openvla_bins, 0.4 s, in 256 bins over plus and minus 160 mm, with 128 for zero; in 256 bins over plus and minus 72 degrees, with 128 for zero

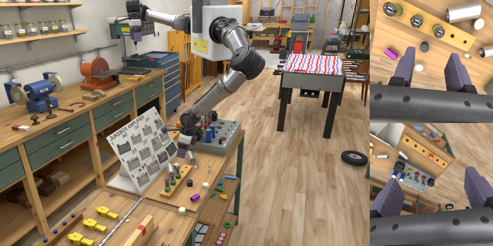R -280 -488 1561, 2 91 41, -36 -37 86, 94. L -12 131 1233, -21 88 43, 18 -40 90, 48. Base. Camera 808, -2 -91 -41

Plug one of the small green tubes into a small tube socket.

128 128 128 128 128 128 255 114 140 146 128 84 95 108 128 128 128
